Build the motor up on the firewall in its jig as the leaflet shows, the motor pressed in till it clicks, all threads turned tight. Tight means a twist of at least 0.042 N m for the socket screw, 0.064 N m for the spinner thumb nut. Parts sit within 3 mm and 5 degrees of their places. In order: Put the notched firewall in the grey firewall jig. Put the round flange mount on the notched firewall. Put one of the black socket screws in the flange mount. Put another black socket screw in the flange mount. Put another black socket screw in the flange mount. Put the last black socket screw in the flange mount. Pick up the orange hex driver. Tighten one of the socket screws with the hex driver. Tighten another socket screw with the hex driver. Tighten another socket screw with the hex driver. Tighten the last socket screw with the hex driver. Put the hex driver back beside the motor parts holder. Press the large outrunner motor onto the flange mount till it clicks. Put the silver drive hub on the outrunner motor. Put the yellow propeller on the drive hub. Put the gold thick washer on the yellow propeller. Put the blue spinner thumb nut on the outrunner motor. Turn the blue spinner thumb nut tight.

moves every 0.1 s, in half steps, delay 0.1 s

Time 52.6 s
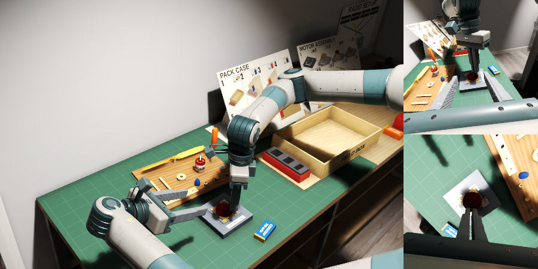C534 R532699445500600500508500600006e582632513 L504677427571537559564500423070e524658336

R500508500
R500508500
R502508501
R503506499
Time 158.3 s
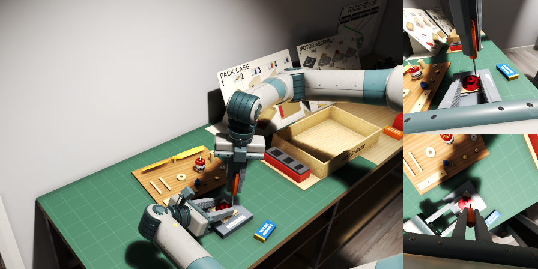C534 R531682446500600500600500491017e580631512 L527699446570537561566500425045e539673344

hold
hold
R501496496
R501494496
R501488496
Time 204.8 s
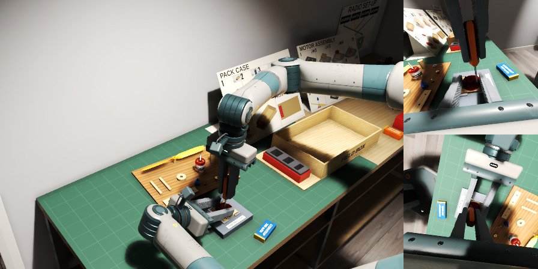C534 R525682441501600500446501584020e574623510 L527699446570537561566500425045e539673344

R500502500502650501500
R500502500502650501500
R500502500502650501500
R500502500502648501500
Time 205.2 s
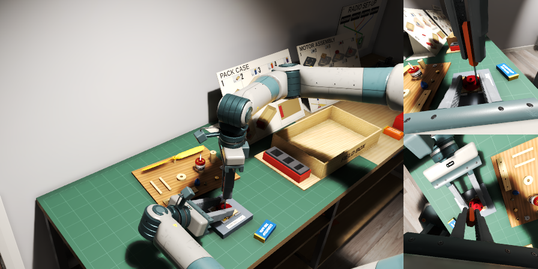C534 R525682441501600499511501599020e575628509 L527699446570537561566500425045e539673344

R500502500503648499500e499506497
R500502500503648499500e498498499
R500502500503650499500
R502502501503650499500
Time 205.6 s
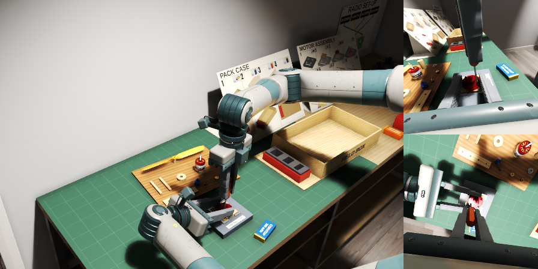C534 R525682441501600499583500555020e575629508 L527699446570537561566500425045e539673344

R502502501503642499500
R502502501502604501500
R502502501502562501500
hold
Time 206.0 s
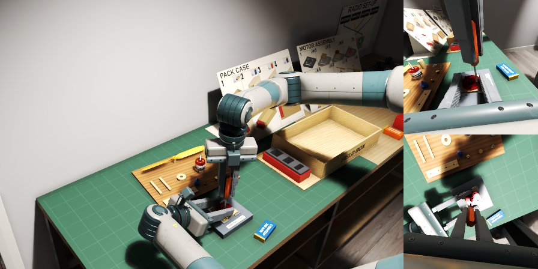C534 R525682441500600499600500500020e575632507 L527699446570537561566500425045e539672344

hold
hold
hold
hold
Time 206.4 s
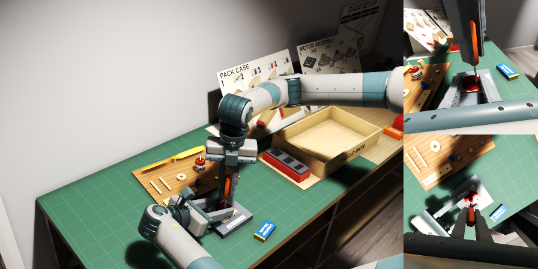C534 R525682441500600499600500493020e575632507 L527699446570537561566500425045e539672344

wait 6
R502498501e494488501
R502496501e494478506
R502490501e491468506
R502486501503494499500e489466505
R502486501503458499500e489466505
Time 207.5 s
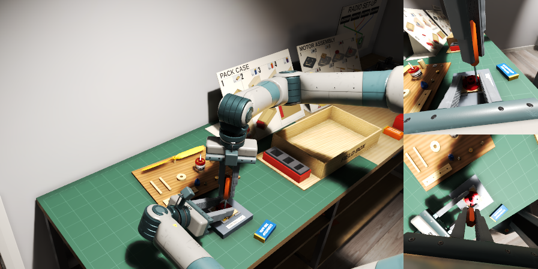C534 R525682441500600499600500493020e575629508 L527699446570537561566500425045e539672344

R501490498502414501500e491468506
R501494498500380500500
R501496498497362501500
R501496498498356499500
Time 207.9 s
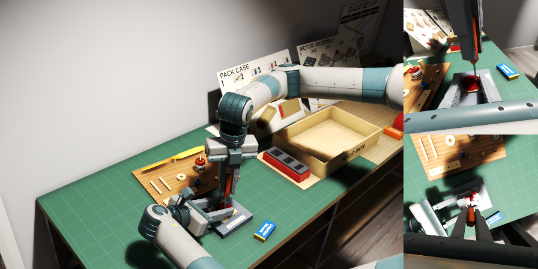C534 R525680441500600500594500534020e574624509 L527699446570537561566500425045e539673344

R501498498497354501500
R501498498499354502500
R501498498499354502500
R501498498499352502500
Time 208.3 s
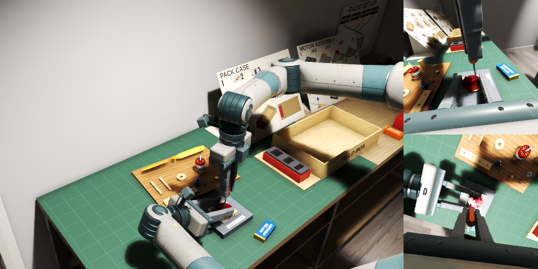C534 R525680441500600500535500594020e573621510 L527699446570537561566500425045e539673344

R503498499500352500500
R503498499500352500500
R503498499500354500500
R501498498499354502500
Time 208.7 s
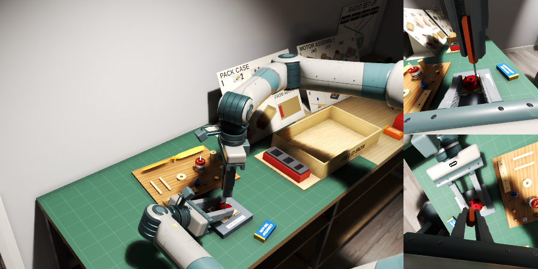C534 R525680441500600500468500595020e573617511 L527699446570537561566500425045e539673344

R501498498497352501500e496476502
R501498498497352501500
R501496498500352500500
R501498498500352500500
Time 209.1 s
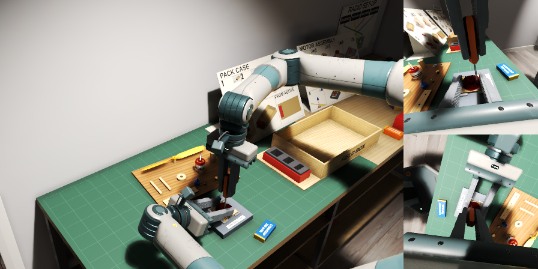C534 R525680441500600499411501545020e572614511 L527699446570537561566500425045e539673344

R501498498500352500500
R501498498500352500500
R501498498499354502500
R501498498499354502500
